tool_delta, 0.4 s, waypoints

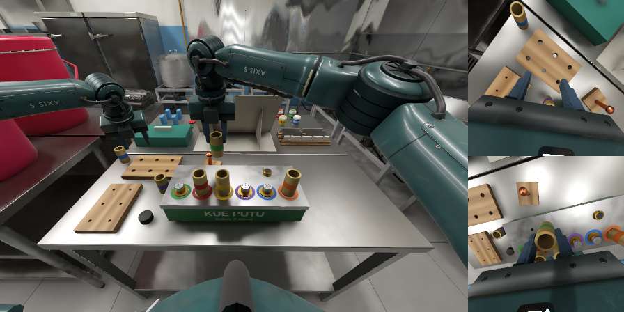R -52 241 393, 1 99 12, 100 -1 -2, 36. L -339 301 457, -16 93 32, 90 1 43, 58. Base. Head 1 38. Camera 468, 0 62 79, 100 0 0

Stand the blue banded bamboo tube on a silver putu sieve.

R425411481500500500465 L598425576499514500500
